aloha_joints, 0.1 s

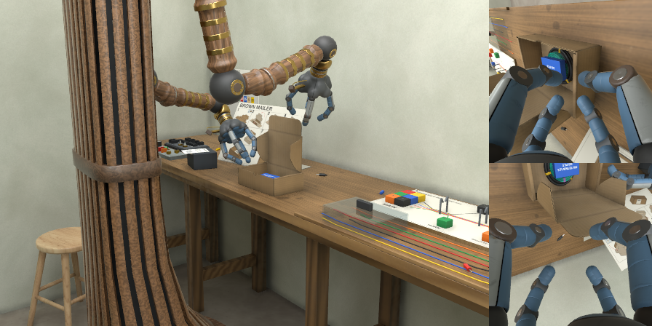R joints -3 5 -2 105 29 -98 -37, 604 -61 298, 13 49 -86, 62 64 46, 80, tips 0 -49 179, 50 0 179, 0 50 179, -50 0 179. L joints -19 -4 36 81 47 -90 -63, 482 183 102, 6 -71 -70, -74 44 -51, 37, tips 0 29 179, 29 0 178, 0 -28 178, -28 0 178. Torso joints 703. Base. Camera -645 -1663 594, 51 83 -23, 85 -52 -1
[-0.337, -0.074, 0.633, 1.408, 0.817, -1.570, -1.102, 0.19, 0.000, 0.029, 0.179, 0.029, 0.000, 0.178, 0.000, -0.028, 0.178, -0.028, 0.000, 0.178, -0.056, 0.096, -0.030, 1.827, 0.507, -1.704, -0.654, 0.41, 0.000, -0.049, 0.179, 0.050, 0.000, 0.179, 0.000, 0.050, 0.179, -0.050, 0.000, 0.179, 0.703, 0.000, 0.000, 0.000]

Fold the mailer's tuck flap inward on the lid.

[-0.339, -0.079, 0.629, 1.410, 0.818, -1.563, -1.100, 0.17, 0.000, 0.027, 0.178, 0.024, 0.000, 0.177, 0.000, -0.024, 0.177, -0.025, 0.000, 0.177, -0.157, 0.118, -0.129, 1.910, 0.255, -1.702, -0.504, 0.41, 0.000, -0.049, 0.179, 0.050, 0.000, 0.179, 0.000, 0.050, 0.178, -0.050, 0.000, 0.179, 0.703, 0.000, 0.000, 0.000]
